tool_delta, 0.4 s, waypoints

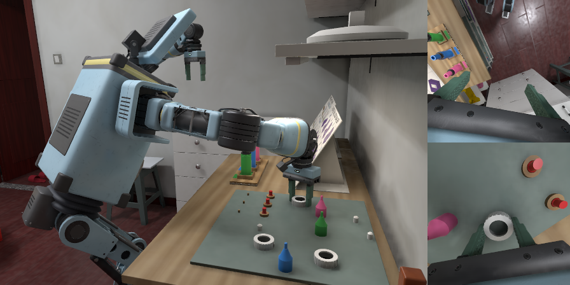R 273 453 1003, 0 100 0, -69 0 73, 51. L -88 74 1560, 0 100 0, -60 0 80, 110. Base. Camera 476, -1 24 97, 100 3 0

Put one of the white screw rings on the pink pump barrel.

R497505471500500500490 B500500500
